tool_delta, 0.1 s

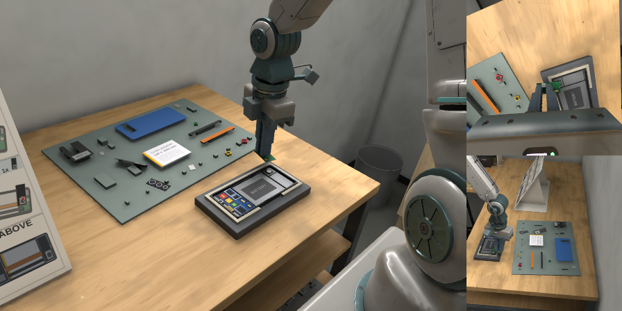R 90 419 653, 2 100 -1, 48 -2 -88, 8. Camera 479, 4 56 83, 100 -7 0

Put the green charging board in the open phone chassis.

R503546509498499479492
